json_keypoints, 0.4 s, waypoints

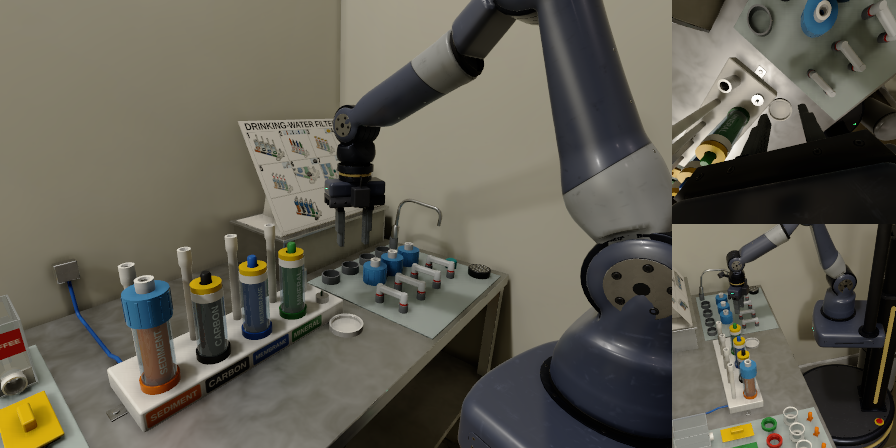R 500 111 163, 0 0 -100, -25 -97 0, 42. Base. Camera -82 498 418, 82 -49 -31, -51 -86 1
{"arm": {"points": [499.2, 110.1, 282.6, 507.4, 140.4, 162.7, 491.8, 80.8, 162.4]}, "base": [0.0, 0.0, 0.000]}

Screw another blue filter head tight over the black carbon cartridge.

{"arm": {"points": [572.2, 5.7, 240.2, 565.4, 35.9, 120.2, 579.7, -24.1, 120.1]}}
